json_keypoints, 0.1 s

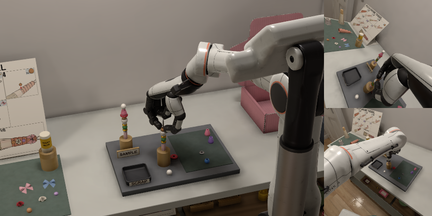R 576 -29 138, -2 9 -100, 98 20 -1, 1, tips 24 50 155, 26 81 157, 9 62 100, -14 58 89, -30 56 80. Camera -509 717 1016, 70 -48 -52, -58 -82 -3
{"arm": {"points": [579.1, -39.4, 257.7, 566.1, -31.1, 138.3, 586.2, -27.0, 138.2], "thumb": [24.3, 49.6, 154.7], "index": [26.0, 80.5, 156.9], "middle": [9.2, 62.4, 100.4], "ring": [-13.8, 57.9, 88.7], "little": [-30.5, 55.9, 80.1]}}

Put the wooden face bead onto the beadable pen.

{"arm": {"points": [579.1, -39.3, 257.7, 564.1, -31.5, 138.2, 588.3, -26.6, 138.1], "thumb": [24.4, 47.4, 154.7], "index": [25.5, 84.6, 156.9], "middle": [9.1, 62.3, 100.7], "ring": [-14.0, 58.2, 89.1], "little": [-30.3, 55.9, 81.1]}}
